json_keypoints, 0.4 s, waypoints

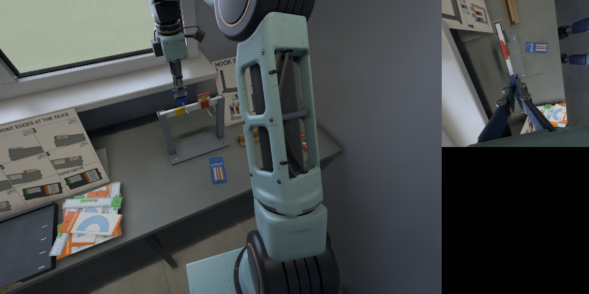R 593 94 320, -1 0 -100, -99 -17 1, 5. Base. Camera -6 116 732, 61 -17 -77, -26 -96 0
{"arm": {"points": [594.4, 94.0, 440.0, 605.5, 96.3, 319.9, 581.1, 92.2, 320.1]}, "base": [0.0, 0.0, 0.000]}

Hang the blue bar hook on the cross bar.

{"arm": {"points": [598.2, 103.4, 433.6, 608.0, 106.0, 313.6, 588.3, 102.7, 313.6]}, "base": [-0.1, -0.2, 0.000]}
